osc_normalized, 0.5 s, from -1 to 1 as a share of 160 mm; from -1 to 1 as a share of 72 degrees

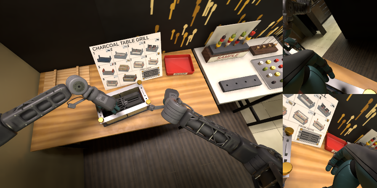R 467 -130 172, 3 -2 -100, 97 -24 3, 36, tips 15 21 125, 24 72 125, 7 73 125, -10 41 66. L 415 162 170, -1 -2 -100, 30 95 -2, 29, tips 15 -25 124, 24 -68 126, 6 -69 125, -10 -41 66. Base. Head 1 66. Camera 219 1 825, 40 0 -91, 1 -100 0

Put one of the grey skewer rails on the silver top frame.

[0.236, -0.606, 0.095, 0.003, 0.018, 0.244, 0.25, 0.000, 0.000, 0.000, 0.000, 0.000, 0.000, 0.000, 0.000, 0.000, 0.000, 0.000, 0.000, 0.331, 0.370, 0.000, -0.007, 0.002, 0.275, 0.85, 0.009, -0.089, -0.018, -0.006, 0.061, -0.012, 0.000, 0.058, -0.012, 0.000, 0.000, -0.007, 0.000, 0.000, 0.000, 0.000, 0.000]
